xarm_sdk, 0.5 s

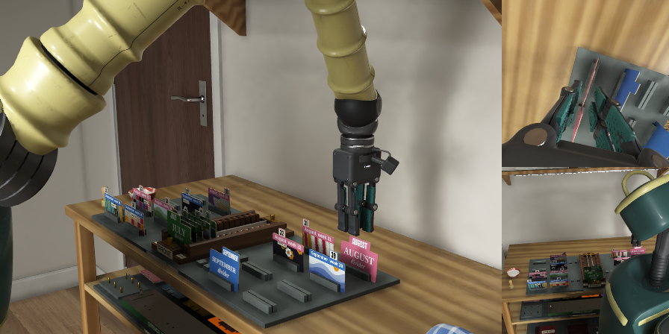R 691 -451 111, 0 0 -100, -93 36 0, 24. Camera -486 -1029 541, 80 56 -24, 57 -82 -2
arm.set_servo_cartesian([691.4, -450.5, 110.9, -179.9, 0.2, -110.9])
arm.set_gripper_position(182)

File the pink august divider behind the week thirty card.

arm.set_servo_cartesian([682.6, -447.6, 87.5, -180.0, 0.1, -110.9])
